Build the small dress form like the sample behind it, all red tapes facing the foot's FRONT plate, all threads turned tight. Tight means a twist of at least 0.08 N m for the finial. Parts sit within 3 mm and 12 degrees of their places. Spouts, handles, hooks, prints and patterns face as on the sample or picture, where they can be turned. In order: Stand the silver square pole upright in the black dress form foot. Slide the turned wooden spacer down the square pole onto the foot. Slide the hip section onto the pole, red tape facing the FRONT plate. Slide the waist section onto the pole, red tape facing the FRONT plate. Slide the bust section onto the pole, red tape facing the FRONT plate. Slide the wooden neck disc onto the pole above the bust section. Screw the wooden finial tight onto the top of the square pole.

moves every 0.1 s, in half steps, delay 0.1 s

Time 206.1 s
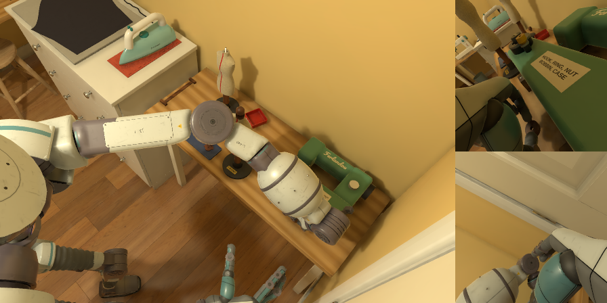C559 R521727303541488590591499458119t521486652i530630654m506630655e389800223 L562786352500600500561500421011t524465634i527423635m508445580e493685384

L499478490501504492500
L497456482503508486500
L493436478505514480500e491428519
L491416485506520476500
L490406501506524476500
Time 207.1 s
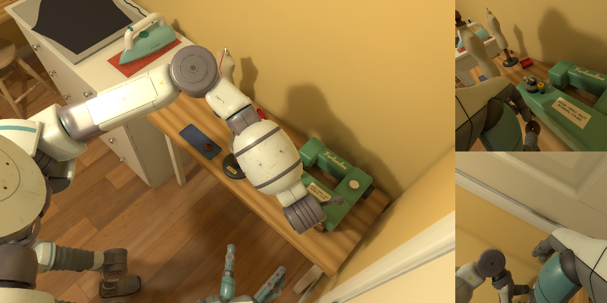C559 R521727303541488590591499458119t521486652i530630654m506630655e389799223 L559752355527596501532492406011t524465634i527423635m508445580e483652403

L481430575504526500500
L481434579504526502500
L479440581504526504500e438488594
L476442585504524504500e436500594
L476446589504524506500e432510594
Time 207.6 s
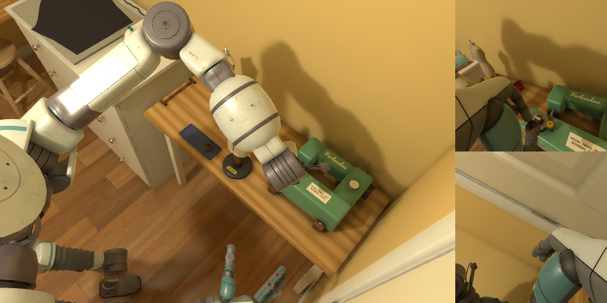C559 R521726303541488590591499458119t521486652i530630654m506630655e389800223 L554733375527596498507495400011t524465634i527423635m508445580e467640425

L476450589502526506500e426516593
L476452591502526506500e420514589
L474454591502526506500t501490495i501508497m500499499e420530587
L472458590502524506500e419532581
L470464594502524506500e415528573
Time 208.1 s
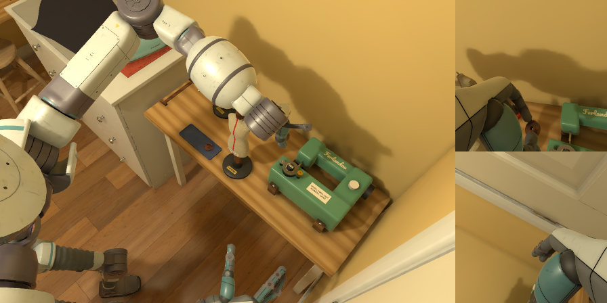C559 R521726303541488590591499458119t521486652i530630654m506630655e389800223 L547719399520598494483497402011t524465634i527423635m508445579e447645450

L468464592502526506500e415538569
L468466594502526506500
L466470596502524506500
L464472594502524506500e417546551
L462474592502526506500
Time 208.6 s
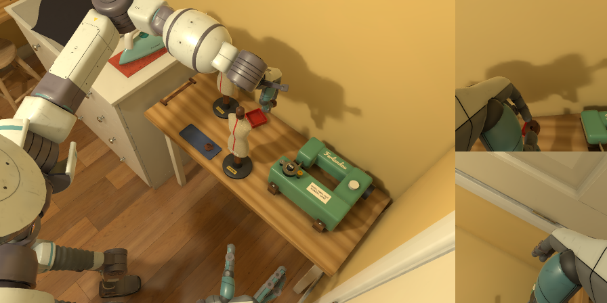C559 R521727303541488590591499458119t521486652i530630654m506630655e389799223 L538709424512599491460497408011t524464633i527423636m508444579e423654468

L462480594502526506500
L460480594504526506500e424544533
L456484593504526506500e424546529
L454488593502526504500
L450492591504526504500
